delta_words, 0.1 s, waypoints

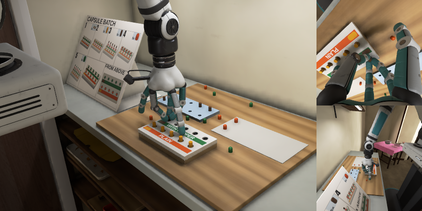R -4 400 804, 0 100 0, 79 0 62, 5, tips 0 -9 147, 89 -29 145, 7 9 146, -6 8 147, -90 -29 145. Base. Camera 451, -3 41 91, 100 8 0

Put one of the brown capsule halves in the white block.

R down 1 tipaway 0 close 5t500502499i500500500m499498499r501498499l500500500 B500500500
